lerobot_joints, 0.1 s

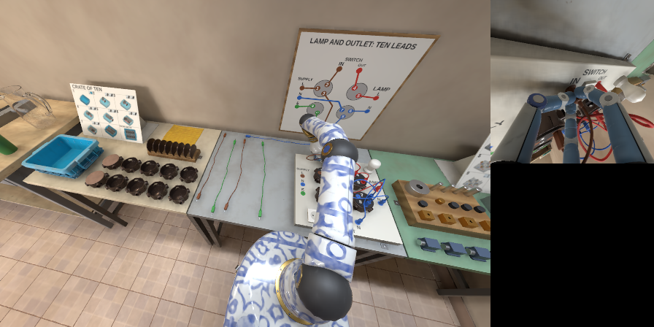R joints 10 68 26 52 121 -89 -60, 626 -143 50, -23 -60 -76, -9 -77 63, 2, tips 0 -3 141, 12 6 146, -11 3 145. Torso joints 519. Base. Head 12 52. Camera 13 167 717, 61 12 -78, 20 -98 0
{"j1.pos": 10.0, "j2.pos": 68.4, "j3.pos": 25.6, "j4.pos": 51.9, "j5.pos": 121.0, "j6.pos": -89.4, "j7.pos": -60.0, "grip.pos": 1, "thumb_x.pos": 0.0, "thumb_y.pos": -2.7, "thumb_z.pos": 141.0, "index_x.pos": 11.8, "index_y.pos": 5.5, "index_z.pos": 145.6, "middle_x.pos": -10.8, "middle_y.pos": 3.0, "middle_z.pos": 145.2, "t1.pos": 518.9, "forward.pos": 0.0, "left.pos": 0.0, "turn_left.pos": 0.0, "pan.pos": 11.6, "tilt.pos": 51.6}

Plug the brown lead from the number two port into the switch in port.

{"j1.pos": 10.2, "j2.pos": 69.0, "j3.pos": 25.5, "j4.pos": 51.7, "j5.pos": 121.0, "j6.pos": -89.0, "j7.pos": -60.1, "grip.pos": 6, "thumb_x.pos": 0.0, "thumb_y.pos": 6.2, "thumb_z.pos": 135.5, "index_x.pos": -12.8, "index_y.pos": -7.4, "index_z.pos": 129.1, "middle_x.pos": 14.3, "middle_y.pos": -8.0, "middle_z.pos": 128.1, "t1.pos": 518.4, "forward.pos": 0.0, "left.pos": 0.0, "turn_left.pos": 0.0, "pan.pos": 11.6, "tilt.pos": 51.6}
